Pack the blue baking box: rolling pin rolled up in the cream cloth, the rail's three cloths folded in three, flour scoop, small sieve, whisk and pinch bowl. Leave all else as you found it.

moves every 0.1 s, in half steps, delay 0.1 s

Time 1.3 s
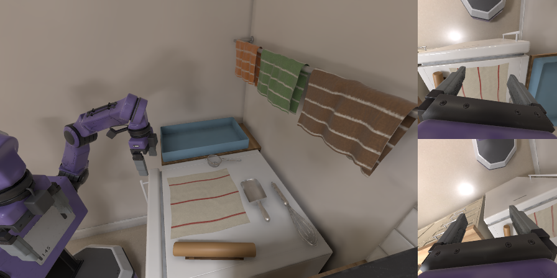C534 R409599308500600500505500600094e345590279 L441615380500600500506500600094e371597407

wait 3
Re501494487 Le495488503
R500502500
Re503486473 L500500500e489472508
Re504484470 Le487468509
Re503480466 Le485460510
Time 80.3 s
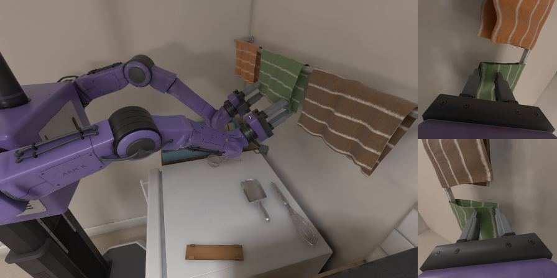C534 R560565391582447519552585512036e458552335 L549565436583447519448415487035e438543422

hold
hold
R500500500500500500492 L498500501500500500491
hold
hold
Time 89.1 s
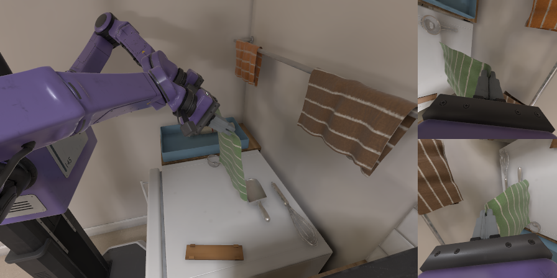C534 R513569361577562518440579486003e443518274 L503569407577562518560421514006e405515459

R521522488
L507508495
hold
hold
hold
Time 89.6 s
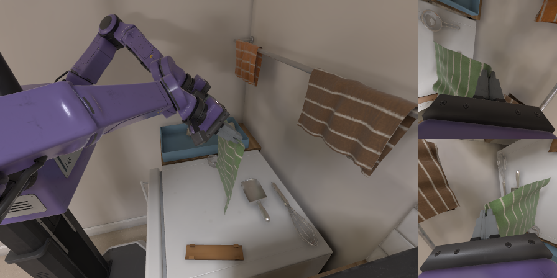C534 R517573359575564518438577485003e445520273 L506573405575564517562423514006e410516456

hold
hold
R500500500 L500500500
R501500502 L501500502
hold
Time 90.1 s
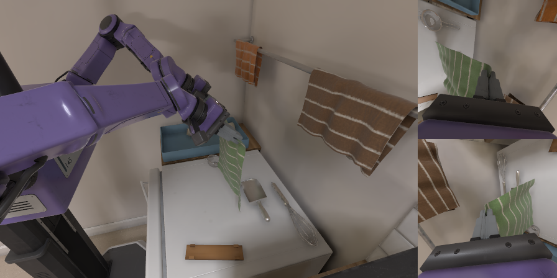C534 R517573359575564518438577485003e445520273 L506573405575564517562423514006e410516456

hold
hold
hold
L499500498
hold
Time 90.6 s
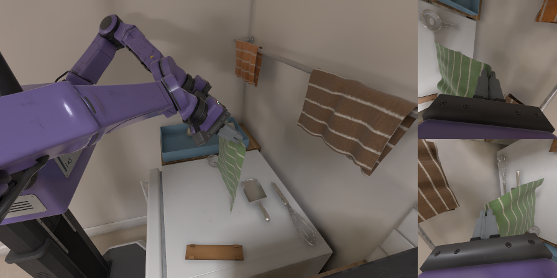C534 R517573359575564518438577485003e445520273 L507573406575564517562423514006e410516456

hold
hold
hold
hold
hold
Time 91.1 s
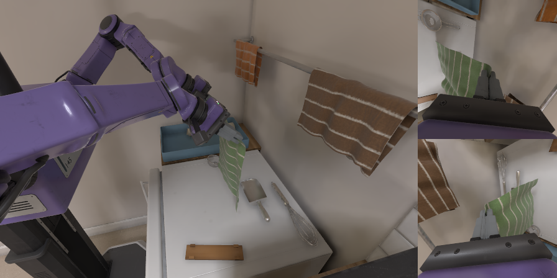C534 R517573359575564518438577485003e445520273 L507573405575564517562423514006e411516456

hold
hold
hold
hold
hold
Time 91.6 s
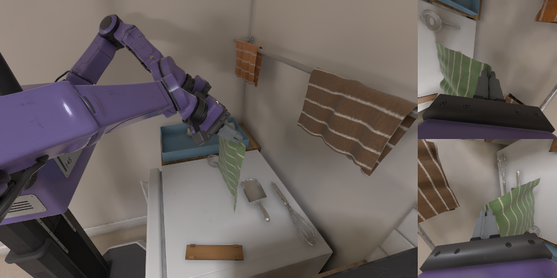C534 R517573359575564518438577485003e445520273 L507573405575564517562423514006e410516456

hold
hold
hold
hold
hold
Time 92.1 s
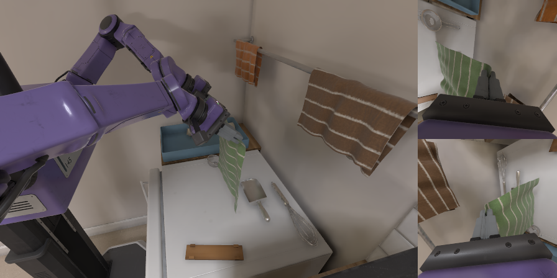C534 R517573359575564518438577485003e445520273 L507573405575564517562423514006e410516456

hold
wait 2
R514510502500500503500 L516510506500500503500
R531522505499500506500 L531520510499500506500
R541530506499500508500 L539530514499500508500
R542536507499500508500 L538536512499502508500
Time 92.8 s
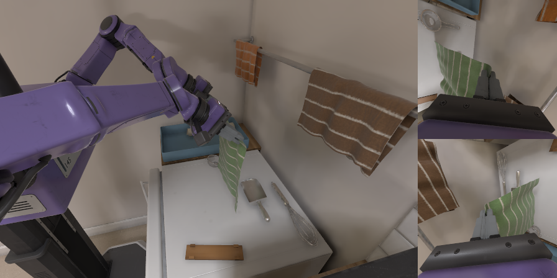C534 R518574359574565518437576485003e446521274 L508574406574565517563424515006e412517455

R531534505499500508500 L530536511499502508500e523526501
R520534503499500508500 L519534506497500507500e521524502
R506532501497500507500 L505532504497500507500
R497534500497500507500 L496532501497500507500
R488534496499500508500e507512500 L489534498499500508500
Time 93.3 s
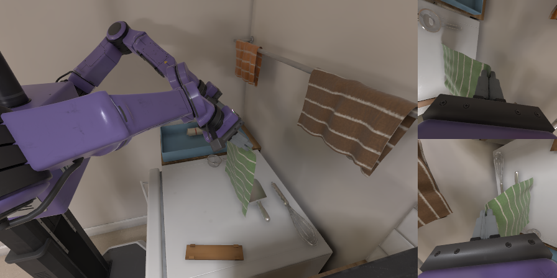C534 R525581360570569517433572484003e450523278 L514581408571569516567428515006e416522455

R482534496499500508500e507512495 L482536496499500508500
R477536495499500508500 L477536495499500508500
R474536494499500508500 L474536494499500508500
R471538494497500510500 L471538494498500511500
R467538494496500512500 L468540493496500512500
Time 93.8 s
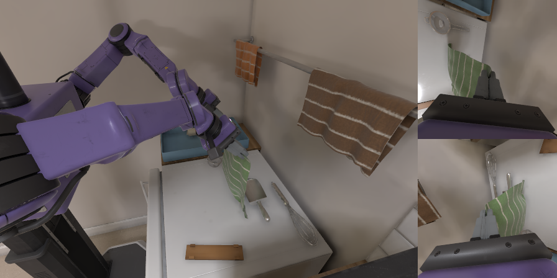C534 R521588359567573516429568484003e451525277 L511588407567573515571431516006e417523455

R463542492496500512500 L463542492496500512500
R459542490498500514500 L460544492496500512500e500508507
R455544488498500514500 L456544490496500512500e500508507
R452544487496500512500 L450544489498500514500e500508507
R449546487496500512500 L448544488498500514500
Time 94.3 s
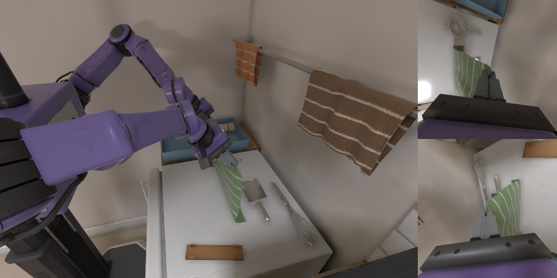C534 R514597358560578514424562482003e451526276 L504597406561578513576438517006e417524456

R448546488496500512500 L446546487498500514500
R445546488498500514500e500508490 L445548488496500512500
R445546488498500514500e503510490 L444548486496500512500
R442546487498500514500e503510490 L445546488496500512500
R445546488496500512500e503508493 L445544488498500514500
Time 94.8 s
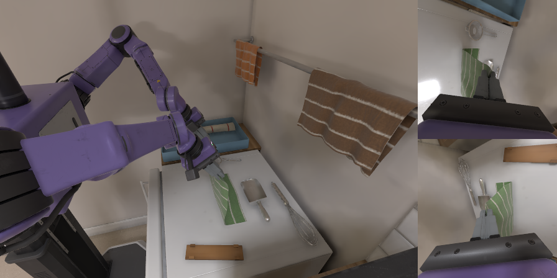C534 R504606355554583513419555481003e451527275 L493606403554583512581445519006e417524457

R446546487496500512500 L448544488498500514500
R448546488496500512500 L448544488498500514500
R450544489498500514500 L450544489498500514500
R451542490496500515500 L450542489498500514500e508512501
R453540489497500517500 L453542489496500515500
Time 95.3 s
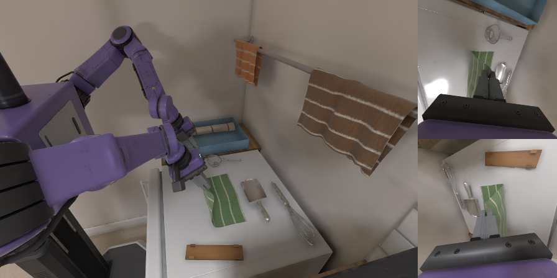C534 R493615353546588511414548480003e451528274 L482615401546588510586453520006e418525457

R453540489496500518500 L453542489496500515500
R453540489497500517500 L454542491496500515500
R453540489496500515500e508514501 L454540491497500517500
R453540489496500515500 L453540489497500517500
R454540491496500518500 L455540488497500517500
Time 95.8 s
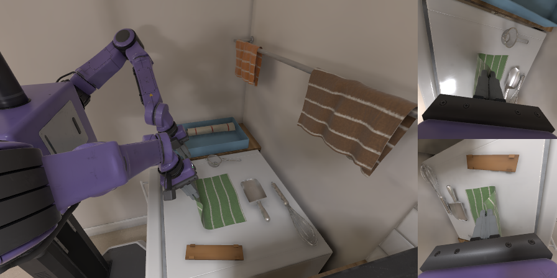C534 R484623351537593509410538479003e452530274 L473623399537593508590462521006e420528457

R456540490496500518500 L456538490496500515500
R456540490497500517500 L456538490494500516500e511520505
R456538490496500515500 L454538491494500516500e511522505
R456538490496500515500 L456538490497500517500e512522504
R456538490497500517500 L457536491497500517500
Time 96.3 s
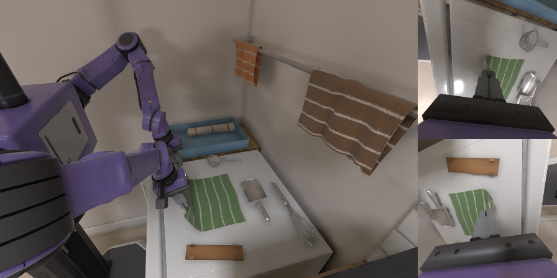C534 R475631349526596507406527478003e454533275 L464631397526596506594473521006e422531457

R459534490497500517500 L460536492496500515500
R471524494 L471526494498500511500
hold
L493504497500500503500
L497500500
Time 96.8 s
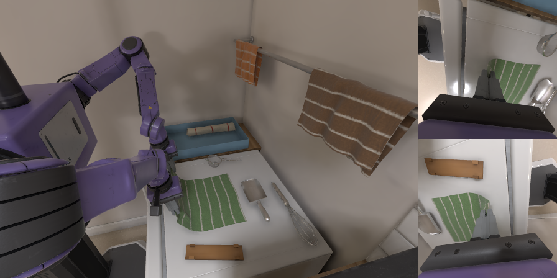C534 R468637347518598505404518478003e456535276 L457637395518598504596482522006e424534457

hold
hold
hold
R507502500497500507500 L508502501497500507500
R514504502496500515500 L518504502498500514500
R521506502495500521500 L527506503495500521500
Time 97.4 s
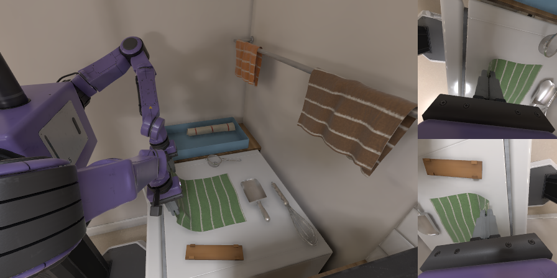C534 R468637347516599504404516478003e456535276 L458637395516599503596484522006e424534457

R524508503495500523500 L530508504495500523500
R527510503495500523500 L530510504495500523500
R527510503495500523500 L530512504495500523500
R527512503495500523500 L530512504493500522500
R527512503496500522500 L530514504493500522500
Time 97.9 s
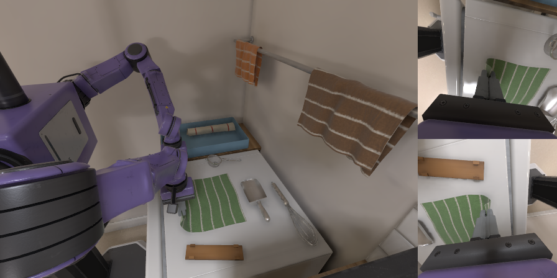C534 R473639348500600500403500477003e458538278 L463639396500600500598500522006e426540457

R528514505495500523500 L530514504495500523500
R530516504496500525500 L532516504495500523500
R532520504494500526500 L534518503494500526500
R533522506494500526500e521544529 L535522505494500526500
R533524506494500526500 L534524503494500526500
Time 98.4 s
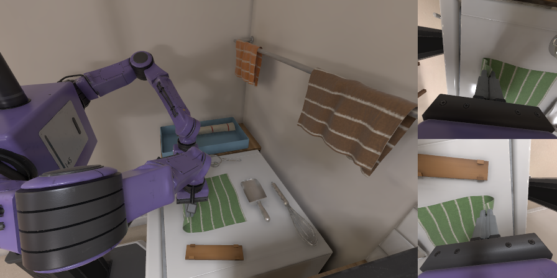C534 R479642348483599496404483478003e462544283 L470642397483599496596517522006e430547455

R533526506496500525500 L533526506493500525500
R532526504496500525500 L532528504493500525500
R530528504496500525500 L530528504493500525500
R528528505495500523500 L527528503495500523500
R526528506495500521500 L525528504497500520500
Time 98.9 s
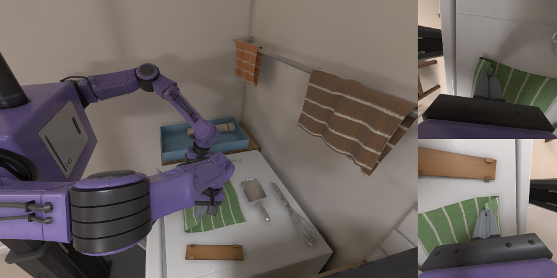C534 R486647349466594493409465479003e466553290 L476647397466594492591535521006e435557449

R523528505496500518500 L525528504497500517500
R522530504496500515500 L522530504496500515500
R520530503496500515500 L520530503496500515500
R518530502496500515500 L518530504496500515500
R512522504 L514522502
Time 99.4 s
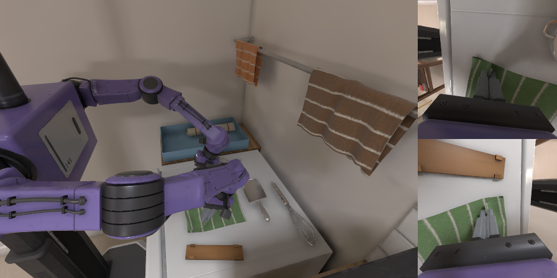C534 R490653350455589490414454480003e467562300 L481653398455589489586546520006e438567440

hold
hold
hold
hold
hold
